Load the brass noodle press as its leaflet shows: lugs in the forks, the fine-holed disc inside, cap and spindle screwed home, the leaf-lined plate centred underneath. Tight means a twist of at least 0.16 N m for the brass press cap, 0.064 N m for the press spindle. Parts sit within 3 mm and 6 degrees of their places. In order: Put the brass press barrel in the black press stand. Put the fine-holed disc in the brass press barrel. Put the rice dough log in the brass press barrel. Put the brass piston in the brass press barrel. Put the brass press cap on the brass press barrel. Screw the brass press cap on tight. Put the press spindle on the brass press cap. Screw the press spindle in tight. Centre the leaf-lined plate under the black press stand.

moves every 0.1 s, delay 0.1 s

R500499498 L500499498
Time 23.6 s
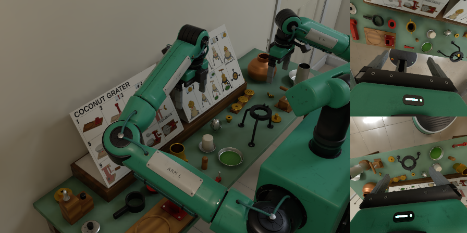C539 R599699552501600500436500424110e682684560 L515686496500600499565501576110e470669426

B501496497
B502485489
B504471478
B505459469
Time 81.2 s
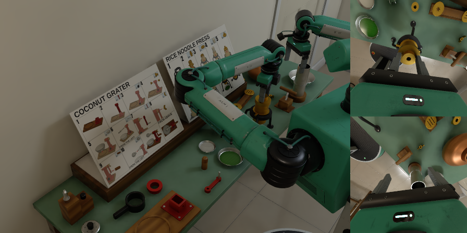C539 R635726614500600500466500594104e724688593 L592730559500600500537500593041e515680508

L500499499500445500500
L500499498500445500500
L500499498500445499500e501491499
L499499499501444499500
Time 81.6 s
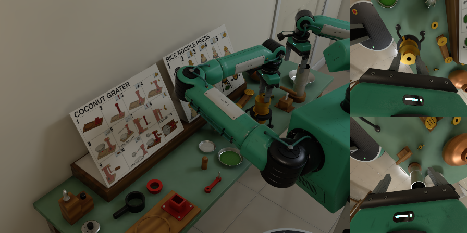C539 R635726614500600499466500594104e724688593 L592730559500600500456500590041e515677508

L499499499501445500500
L500499498500445499500
L500499499500445499500
L499499499500444499500
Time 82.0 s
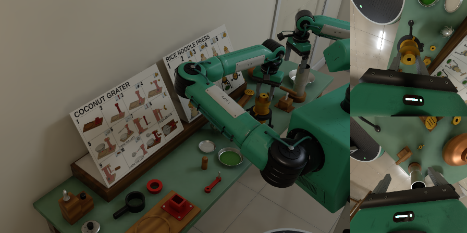C539 R635726614500600499466500594104e724688593 L592730559500600500404500528041e515673507

L499499498500444500500
L500499498500444500500e503488499
L500499499500444499500
L500499499500445499500
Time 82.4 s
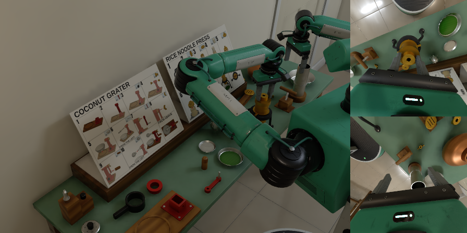C539 R635726614500600499466500594104e724688593 L592730559500600500415500447041e516669506

L499499499500445500500
L500499499500445500500
L500499499501444500500
L500499498500445499500e504486498
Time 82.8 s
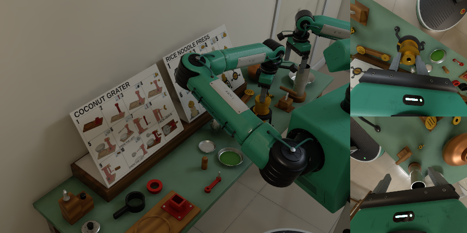C539 R635726614500600499466500594104e724688593 L592730559500600500481500402041e517664505

L500499498500448499481
L499499498500469500500
L500499498500489500500
hold
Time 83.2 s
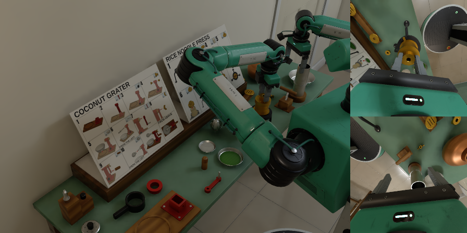C539 R635726614500600499466500594104e724688593 L592730559500600500531500405033e518659505

L500499498500504500500
L500499498500524500500
L500499498500544500500
L500499498500553501500
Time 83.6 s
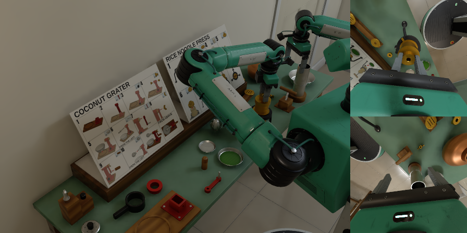C539 R635726614500600499466500594104e724688593 L592730559500600500498500400033e518662505

L500499499500556501500
L500499499500555501500
L500499498500555500500
L500499498500555500500
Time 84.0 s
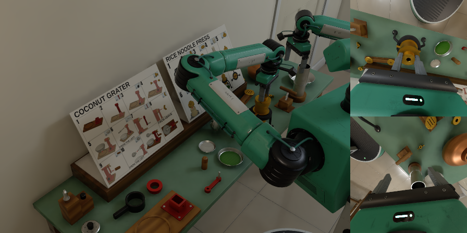C539 R635726614500600500466500594104e724688593 L592730559500600500425500434033e516668506

L500499499500556501500
L501499499500556501500
L501499499500556501500
L500499499500555500500
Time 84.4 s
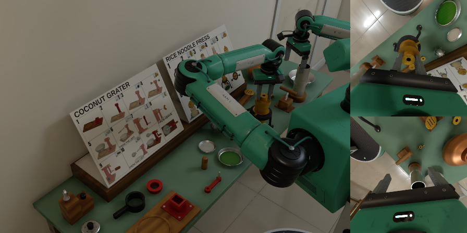C539 R635726613500600500466500594104e724688593 L592730559500600500401500512033e516673507

L500500499501555500500
L501500498501555500500
L501499499501556501500
L501499499500556501500
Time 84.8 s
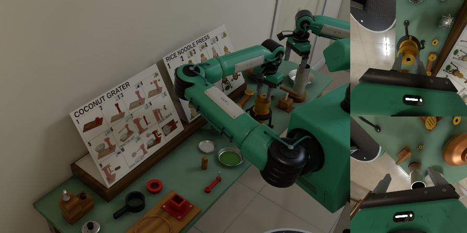C539 R635726614500600499466500594104e724688593 L592730559500600500442500582033e515677507

L501500499500555500500
L501500498501555500500
L501500498501555500500
L501500498500555500500
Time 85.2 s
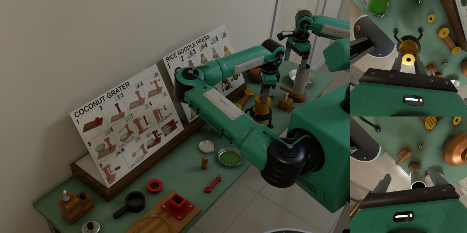C539 R635726614500600499466500594104e724688593 L592730559500600500521500598033e515680508

L501500499500556500500
L501500498500556500500
L501499498501555500500
L502499498501555500500
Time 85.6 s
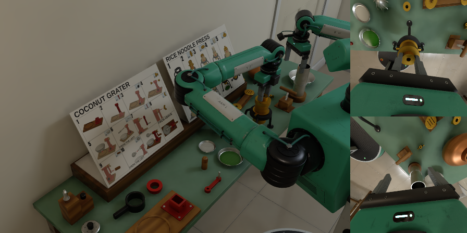C539 R635726614500600499466500594104e724688593 L592730559500600500586500551033e515683508

L501499498500556500500
L501499498500556500500
L501499498500556500500
L501499498500557500500
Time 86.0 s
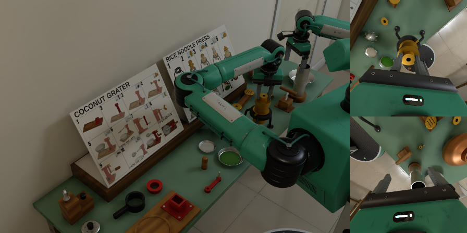C539 R635726614500600499466500594104e724688593 L592730559500600500595500470033e515686509

L501499498501552500500
L501499498501533500500
hold
hold
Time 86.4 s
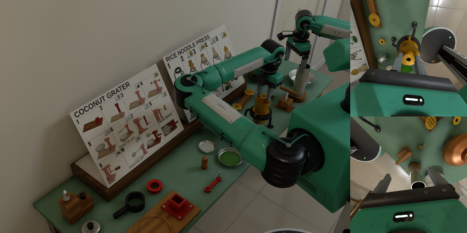C539 R635726614500600500466500594104e724688593 L592730559500600500569500428033e515687509

hold
L501499498500500500510
L501499498500500500508
hold
